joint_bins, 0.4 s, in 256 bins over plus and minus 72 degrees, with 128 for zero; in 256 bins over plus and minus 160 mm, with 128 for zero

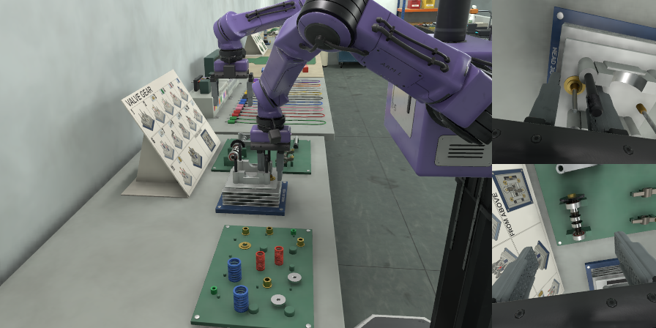R joints 130 40 48 87 -31 -95 -26, 555 -255 189, 0 0 -100, -100 3 0, 94. L joints 125 7 50 103 -39 -63 -2, 429 0 67, 0 0 -100, 100 -3 0, 34. Torso joints 699. Base. Camera 379 941 496, 11 -91 -39, -99 -11 -3

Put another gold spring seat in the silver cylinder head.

128 128 128 128 128 128 128 255 140 137 136 129 143 110 127 92 128 128 128 128
